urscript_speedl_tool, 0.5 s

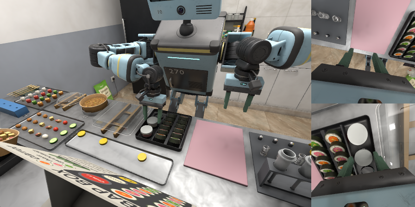R -36 428 534, -7 98 -17, -92 0 40, 59. L 288 325 461, 0 100 1, -92 0 39, 56. Base. Camera 1273, -3 54 84, 100 5 0

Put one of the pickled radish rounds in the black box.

speedl(in_tool([0.067, -0.012, -0.059, 0.00, 0.00, 0.00]), a=5) # right
rq_move(156) # right
speedl(in_tool([0.000, 0.000, 0.000, 0.00, 0.00, 0.00]), a=5) # left
rq_move(124) # left
set_base([0.000, 0.000, 0.000])
